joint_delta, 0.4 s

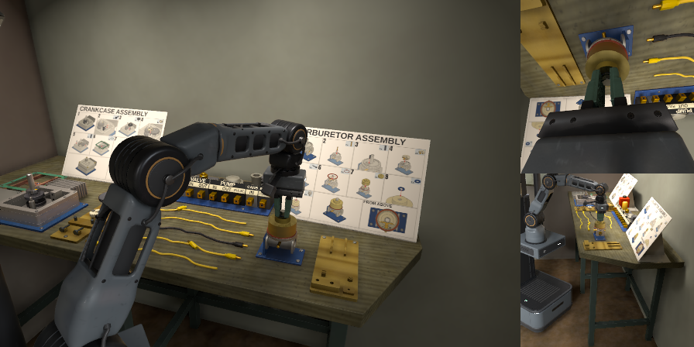R joints -14 21 76 0 83 150, 531 121 133, 0 0 -100, -70 72 0, 12. Torso joints 305. Base. Camera 92 -457 514, 50 78 -37, 85 -53 2

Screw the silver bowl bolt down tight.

R500500500500500504511 B500500500
